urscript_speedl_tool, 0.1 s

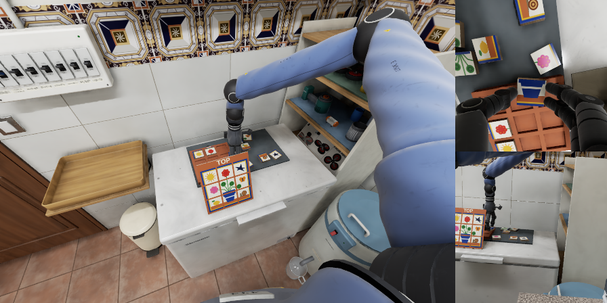R 31 688 653, 0 100 0, 9 0 -100, 51, tips 0 -37 176, 15 36 178, -15 36 178. Base. Camera 764, 0 72 70, 100 0 0

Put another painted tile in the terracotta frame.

speedl(in_tool([-0.088, 0.030, 0.001, 0.01, -0.02, -1.56]), a=5)
rq_move(194)
set_thumb([0.000, 0.000, 0.000])
set_index([0.000, 0.000, 0.000])
set_middle([0.000, 0.000, 0.000])
set_base([0.000, 0.000, 0.00])
